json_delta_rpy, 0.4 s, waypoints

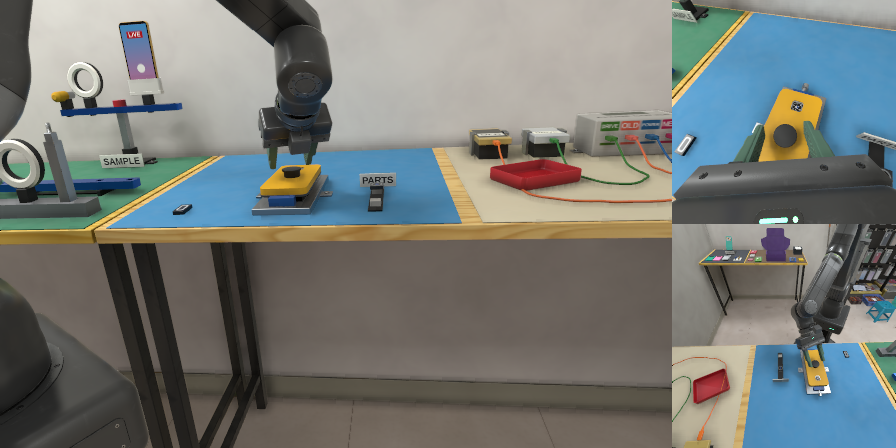R 590 58 934, 39 59 -71, 83 -56 0, 55. Camera 23 -518 1100, 72 61 -35, 63 -78 -6

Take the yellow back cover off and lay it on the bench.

{"arm": {"position": {"x": -0.1, "y": 0.0, "z": -14.1}, "rotation": {"roll": 0.0, "pitch": 0.1, "yaw": -0.4}}}
